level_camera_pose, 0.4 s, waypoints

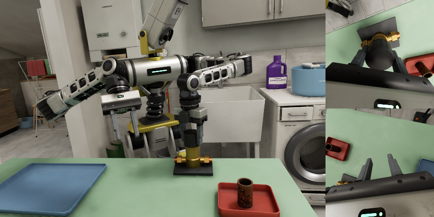R -120 222 579, 17 84 -52, -95 0 -30, 40. L 75 326 746, 0 100 0, 75 0 -66, 58. Base. Camera 443, -2 26 97, 100 9 0
R470555395517584448405500470040 L519582436500600500575500434058 B500500500

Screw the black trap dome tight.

L519581436500600501575501434072
